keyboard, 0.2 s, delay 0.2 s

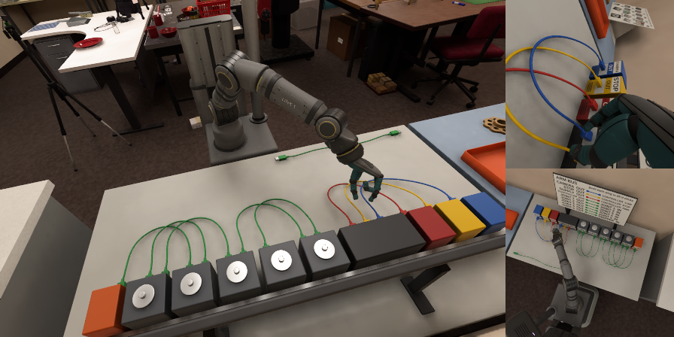R 248 530 373, -10 87 -48, 98 1 -20, 14, tips 15 21 104, 13 58 106, 5 36 58. Base. Camera 611, -7 72 69, 100 9 0

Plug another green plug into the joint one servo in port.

> a19 r1 w19 e13 z2 middle 0 0 1
